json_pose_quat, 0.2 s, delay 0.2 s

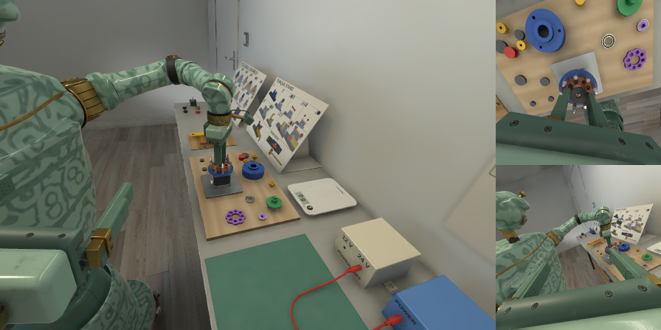R 394 -153 1156, -20 98 -8, 97 18 -13, 110. L 476 282 944, 0 1 -100, -12 -99 -1, 31. Camera 599 -321 1322, -5 83 -55, 100 9 5
{"right": {"position": [0.394, -0.153, 1.156], "rotation": [0.552, -0.500, -0.536, -0.397], "gripper": 0.110}, "left": {"position": [0.476, 0.282, 0.944], "rotation": [0.003, -0.998, 0.060, 0.001], "gripper": 0.031}}

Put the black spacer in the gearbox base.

{"left": {"position": [0.476, 0.282, 0.932], "gripper": 0.020}}
